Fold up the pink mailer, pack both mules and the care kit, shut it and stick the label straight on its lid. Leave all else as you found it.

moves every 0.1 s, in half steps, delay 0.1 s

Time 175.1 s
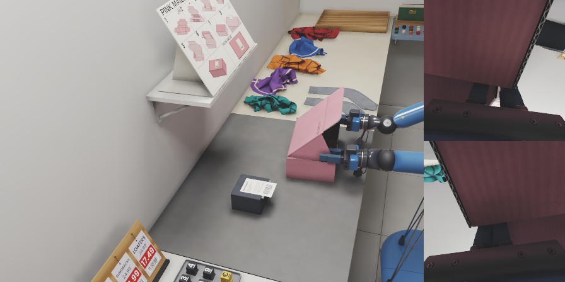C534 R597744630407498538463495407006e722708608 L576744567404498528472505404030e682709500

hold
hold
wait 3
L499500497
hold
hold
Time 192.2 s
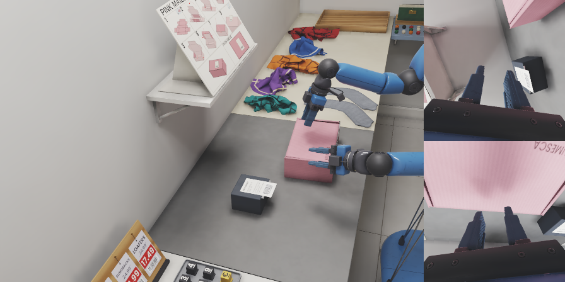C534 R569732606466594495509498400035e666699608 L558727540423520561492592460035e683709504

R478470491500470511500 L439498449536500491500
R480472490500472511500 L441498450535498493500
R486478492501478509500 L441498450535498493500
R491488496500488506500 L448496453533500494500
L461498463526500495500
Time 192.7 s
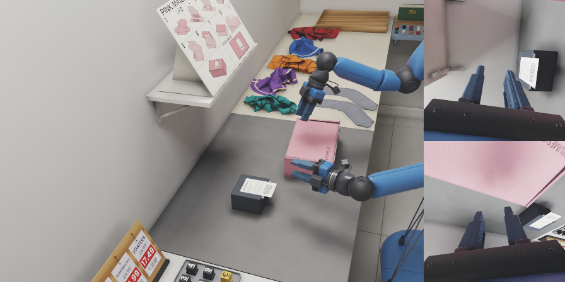C534 R564726604460591488530500405035e664698609 L543727528424505565498600490035e667709503

L477500478514498497500
L490498492
L500498500500500500500
R502498501
hold
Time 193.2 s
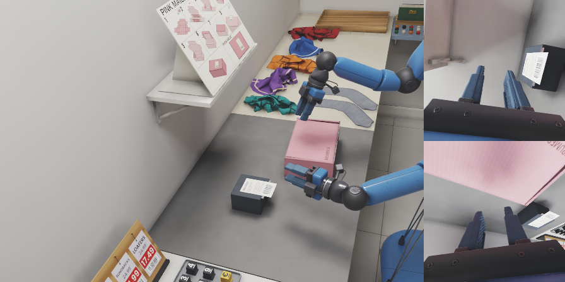C534 R564725604459590487531500405035e663698609 L539726524424500565500600500035e659707501

hold
hold
L499502502
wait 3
L500502500
Re496506500 L500508500e500508500
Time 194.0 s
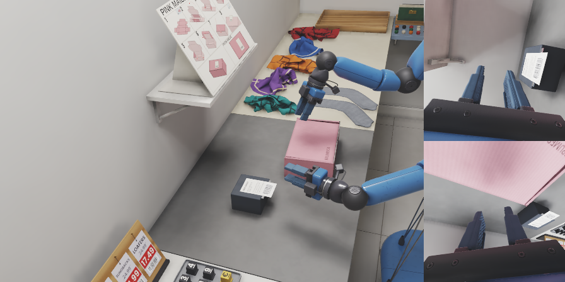C534 R564725604459590487531500405035e663698609 L538727524424500565500600500035e659707501

R500498500e493514501 L500514500e502518501
Re491520501 L500522500e502526501
Re489524500 L500528500e500530500
Re487526501 L502534501e500534500
Re485528500 L500536500e500538500
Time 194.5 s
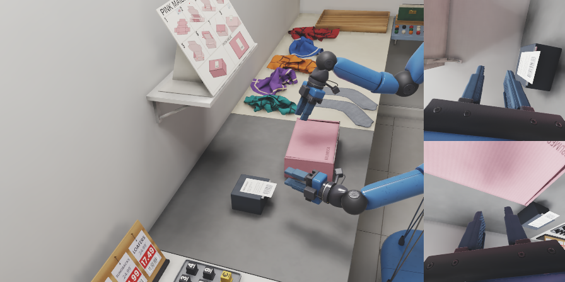C534 R564725604459590487531500405035e661703609 L538733524424500565500600500035e659714501

Re485530500 L500536500e500538500
Re485528500 L501534498e500538500
Re485524500 L501532498e502534501
R500500500e489520500 L500526500e500528500
Re491514501 L502518501e500520500
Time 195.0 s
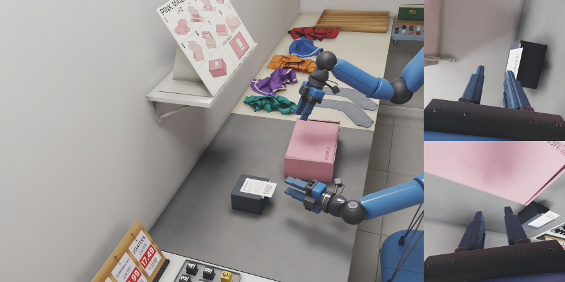C534 R564725604459590487530500405035e658710609 L538742524424500565500600500035e659723501

R500500500 L502512501e500512500
hold
hold
L496512505
L490528509
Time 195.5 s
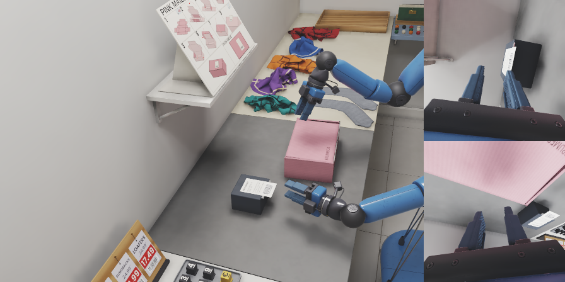C534 R564725604459590487530500405035e657712609 L538745524424500565500600500035e659726501

L481542516
L470546525501500498483
L459532533
L454514539
R502500501 L460504533
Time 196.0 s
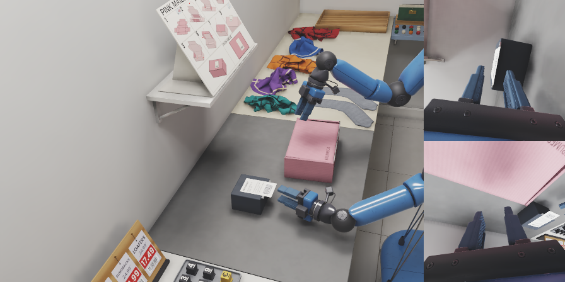C534 R564725604459590487531500405035e657712609 L532754529424500565500600500035e649723501

L472500525
L486498514
hold
hold
L501500498500500500482
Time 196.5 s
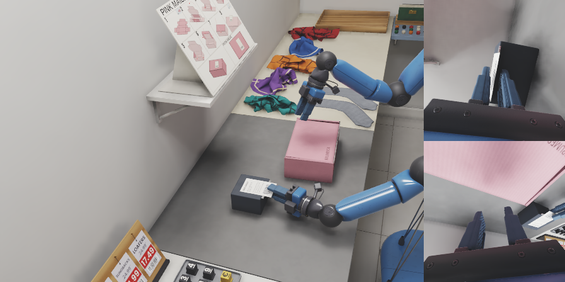C534 R564726604459590487531500405035e657712609 L525755535424500565501600500018e642720502

hold
hold
hold
hold
hold
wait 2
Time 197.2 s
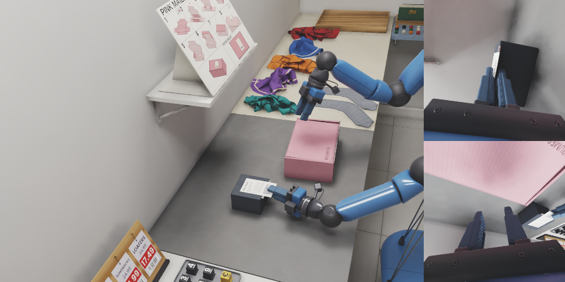C534 R564725604459590487531500405035e657712609 L525755535424500565500600500000e642720502

L503500499
L509490493
L521476485
L542458476499496497500
L558446479498490495500
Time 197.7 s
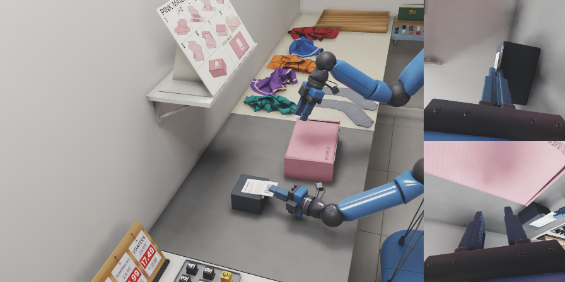C534 R564726604460591487531500405035e657712609 L528751533424501565501600500000e650723502

L562446512495484491500
L558452548494480489500
L556456568496482490500
L552462573497486492500
L549468570498490495500
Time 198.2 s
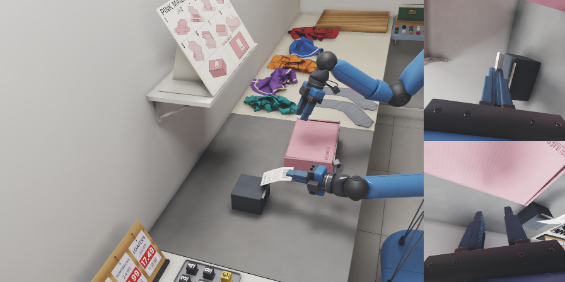C534 R564725604459590487531500405035e657712609 L543739540416511553510599496000e672727505

L548472567499492497500
L550476568
L552480569502500501500
L553484571502502501500
L556490579500506500500
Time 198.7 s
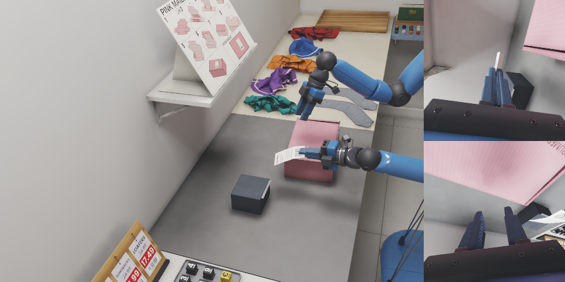C534 R564725604459590487531500405035e657712609 L558732561413513548512599496000e684727502

L560494585500510500500
L564500587500512500500
L566502587501512498500
L563504589501510498500
L558506586501510498500
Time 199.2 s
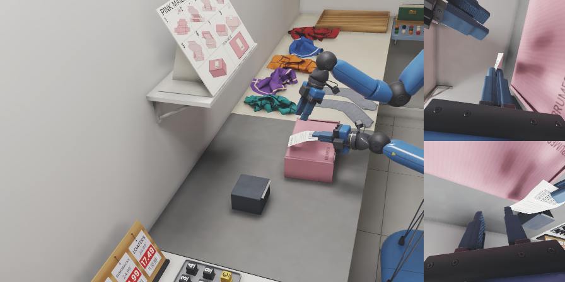C534 R564726604459590487531500405035e657712609 L574731582417513555512599495000e684727499

L545506570503508499500
L530506549503504499500
L515504526
L504500506501502498500
hold
